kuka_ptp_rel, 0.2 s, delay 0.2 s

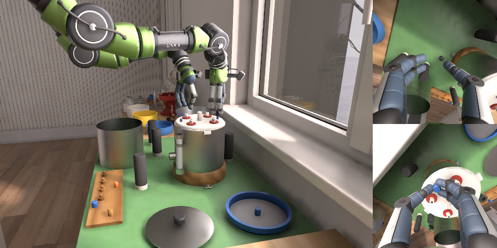R joints -16 43 49 25 -63 134, 727 3 228, 0 -5 -100, -56 -83 4, 4, tips 0 -10 146, 12 10 147, -12 12 146. L joints 6 26 73 37 -84 112, 657 210 203, 0 0 -100, 44 -90 0, 33, tips 0 25 146, 12 -25 146, -12 -25 147. Torso joints 706. Base. Camera 450 -850 452, 18 94 -29, 98 -19 -1

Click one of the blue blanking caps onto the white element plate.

R: PTP_REL {A1 -0.01, A2 0.03, A3 -0.05, A4 -0.01, A5 0.03, A6 0.01}
R: GRIP(0.0)
L: GRIP(32.4)
